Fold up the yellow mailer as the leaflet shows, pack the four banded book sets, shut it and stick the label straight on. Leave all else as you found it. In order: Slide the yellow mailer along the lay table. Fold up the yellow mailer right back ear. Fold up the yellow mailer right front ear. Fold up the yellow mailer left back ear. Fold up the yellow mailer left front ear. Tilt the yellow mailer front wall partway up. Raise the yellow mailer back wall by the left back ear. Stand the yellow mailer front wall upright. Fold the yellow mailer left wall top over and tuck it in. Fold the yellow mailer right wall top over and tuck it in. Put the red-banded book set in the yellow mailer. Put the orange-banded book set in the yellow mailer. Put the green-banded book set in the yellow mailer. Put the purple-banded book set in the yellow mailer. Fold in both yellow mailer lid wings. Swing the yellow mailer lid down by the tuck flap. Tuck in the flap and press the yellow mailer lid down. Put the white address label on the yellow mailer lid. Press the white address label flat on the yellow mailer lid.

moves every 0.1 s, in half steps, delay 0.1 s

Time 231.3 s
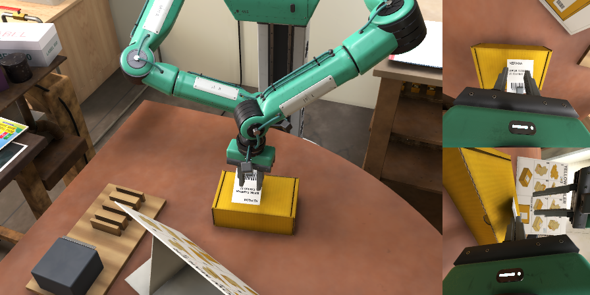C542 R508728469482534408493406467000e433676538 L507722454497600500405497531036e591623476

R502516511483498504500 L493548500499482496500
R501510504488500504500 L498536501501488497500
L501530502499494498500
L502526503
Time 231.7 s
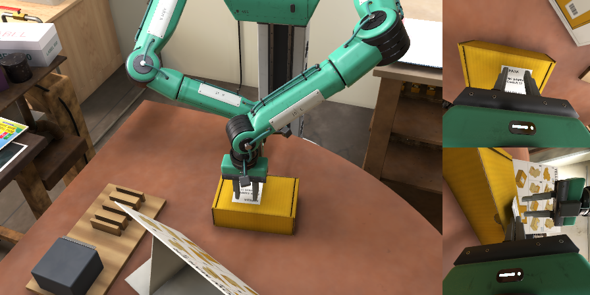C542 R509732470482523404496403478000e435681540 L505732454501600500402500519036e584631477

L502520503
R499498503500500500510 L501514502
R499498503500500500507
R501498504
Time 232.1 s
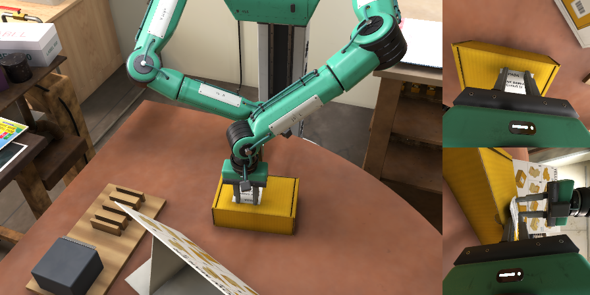C542 R509732470482523404496403478010e435681540 L505736454500600500402501519035e583634477

R502494513
R507488527500500500508
R508482548e496502505
R506480561500500500528e491502508 L501500504
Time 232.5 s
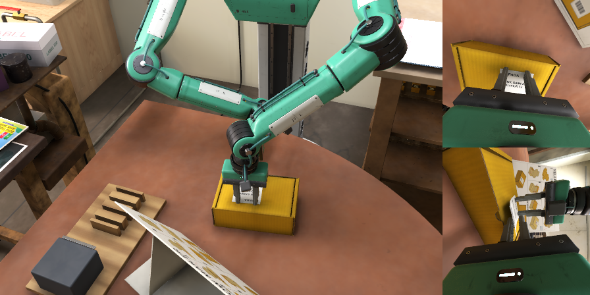C542 R510730474482523404496403477012e435681541 L505736454500600500402500519036e583634477

R481474564e469496514 L505488521
R449468557502502499500e441484524 L507476539
R420470536515502497500e414460527 L508480543
R405478514533500495500e401436532 L507498539
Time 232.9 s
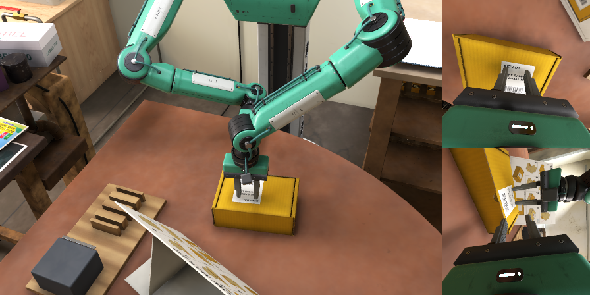C542 R503725487482525405495403475040e428680544 L506733459500600499402500519036e584631476

R400484499548500492500e395418534 L506516523
R402484495555500489500e402404534 L502522506
R403486496560500488500 L501516502
R407484499560500488500 L502502503
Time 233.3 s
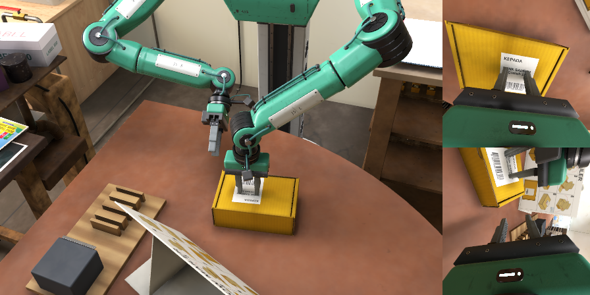C542 R481721486485558420489419443040e406664551 L507736463501600500402501519035e585632476

R424486499549502490500 L505486518
R446490499534502493500 L508474536e511476498
R474494501519500496500 L510480539e506480498
R492496503 L508498536e500496500
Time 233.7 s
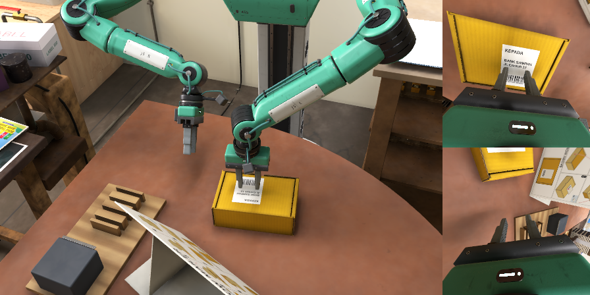C542 R466720486489581443484442420040e394647558 L508734467500600499402501519036e586629476

L506516523e498512501
L504526509e494520502
L501518502
L500500500500500500524
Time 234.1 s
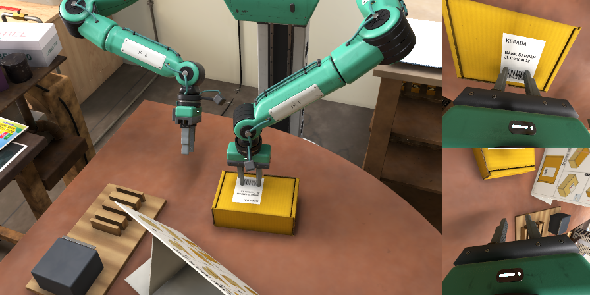C542 R466719486490582444484443419040e393646559 L508737471501600500402501519035e586630476

L501474502
L504442502
Re502502499 L531416503e541444496
L562410506e572434499
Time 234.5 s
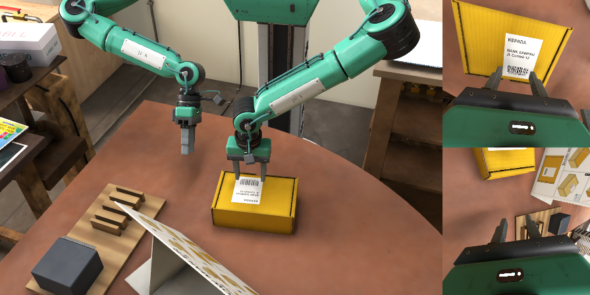C542 R466719486490582444484443419040e394646559 L509729471501600500402501519060e588627476

L592424507e593442504
L611442509e607456511
L618452509e617466519
L615456508e610468526
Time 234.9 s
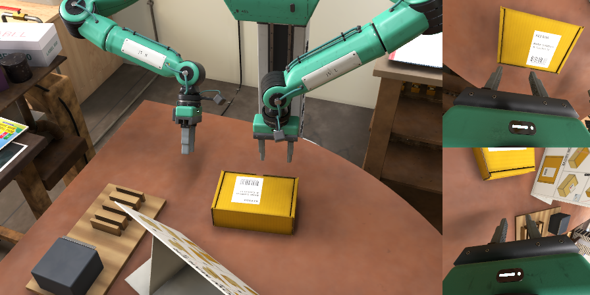C542 R466719486490582444484443419040e394646559 L532713472500600499402500519060e614612478

L595464507e591474527
L568474507e566488522
L535486505502500499500e532494512
L511496502
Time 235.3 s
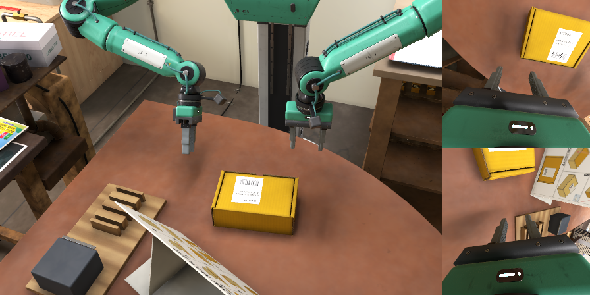C542 R466719486489582444484443419040e393646559 L547707473500600499402500519060e628608482

hold
hold
hold
hold
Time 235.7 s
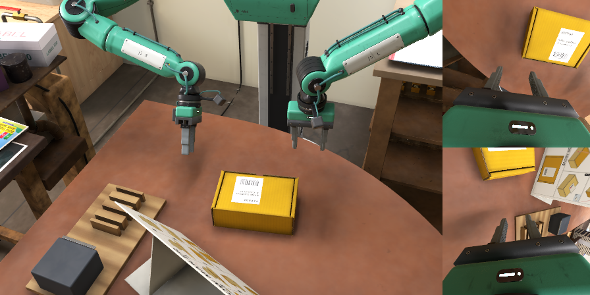C542 R466719486489582444484443419040e393646559 L547707473501600500402501519060e629608483

hold
L501498502
hold
hold
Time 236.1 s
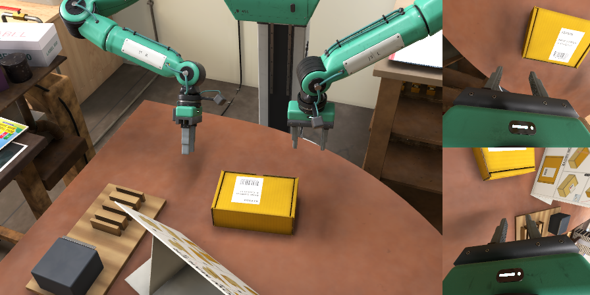C542 R466719486489582444484443419040e394646559 L547707473501600500402501519060e629608483

hold
hold
